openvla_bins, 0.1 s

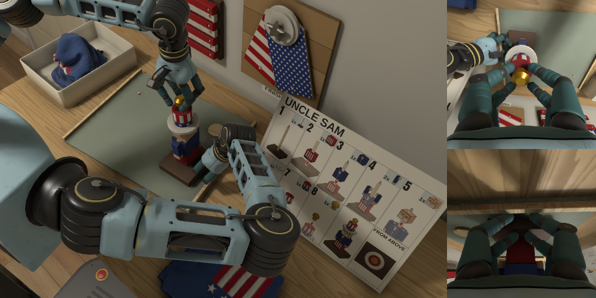R -47 52 1090, -36 34 87, -56 66 -49, 23, tips 18 -20 130, 19 20 130, -19 12 128, -19 -13 128. L -101 -116 933, 0 60 80, -86 -41 31, 20, tips 19 18 131, 19 -18 131, -19 -18 131, -19 18 131. Base. Camera 935, -1 -61 -80

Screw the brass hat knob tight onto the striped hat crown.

128 128 128 128 128 128 63 128 128 128 128 128 128 128 128 128 128 128 128 128 128 128 128 128 128 45 128 128 128 128 128 128 128 128 128 128 128 128 128 128 128
